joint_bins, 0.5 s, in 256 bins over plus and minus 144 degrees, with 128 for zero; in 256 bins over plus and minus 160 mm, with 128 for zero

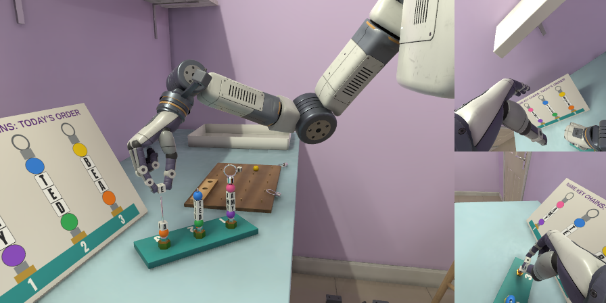R joints 32 14 -33 93 52 -76 0, 533 -1 141, -24 25 -94, 72 69 0, 3, tips 15 32 124, 16 57 126, 7 44 66, -10 43 58, -21 41 53. L joints 101 10 -71 77 62 -97 61, 624 -19 495, 0 0 -100, -100 0 0, 96, tips 15 12 123, 21 -106 124, 4 -106 125, -13 -107 122, -28 -104 102. Torso joints 790. Camera 281 565 364, 21 -94 -26, -98 -21 -2

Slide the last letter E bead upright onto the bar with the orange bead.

126 128 128 125 128 131 125 0 128 128 128 128 128 128 128 128 128 128 128 128 128 128 128 128 128 128 128 128 128 128 255 128 128 128 128 128 128 128 128 128 128 128 128 128 128 128 128
